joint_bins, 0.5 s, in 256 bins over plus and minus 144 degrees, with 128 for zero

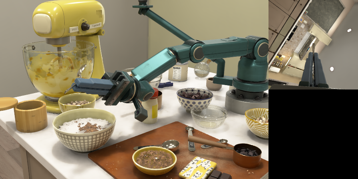R joints 40 83 35 145 53 -90, 545 -272 951, 94 -18 30, -15 57 81, 3. Camera 1026 115 1141, -84 -45 -31, -47 88 0

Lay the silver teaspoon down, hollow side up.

124 112 156 130 121 149 0
